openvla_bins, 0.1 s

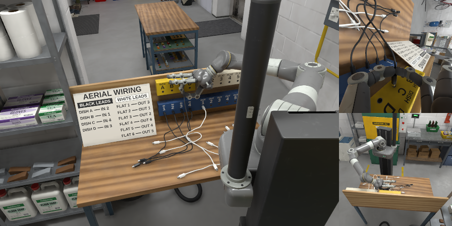R 72 -99 1345, -76 60 25, -62 -55 -57, 0, tips 0 -13 158, 30 120 161, 0 9 160, -30 120 161. Base. Camera 944, -4 -80 -59

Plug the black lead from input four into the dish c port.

128 127 130 129 131 130 0 128 128 128 128 128 128 128 128 128 128 128 128 128 128 128
